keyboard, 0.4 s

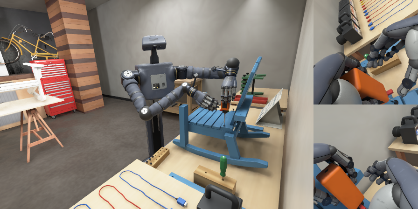R 332 285 864, 88 44 -18, -21 0 -98, 73, tips 15 3 125, 21 91 126, 4 90 126, -13 90 122, -28 92 108. L 375 270 855, -1 100 0, 52 1 85, 36, tips 15 -20 124, 20 -71 125, 4 -72 125, -13 -69 122, -28 -68 109. Base. Camera 664, -2 30 95, 100 7 0

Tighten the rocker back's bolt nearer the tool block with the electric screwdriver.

R> d22 f11 s5 x8 thumb 1 -2 -1 index 0 -1 -1 middle 0 1 -1 L> x15
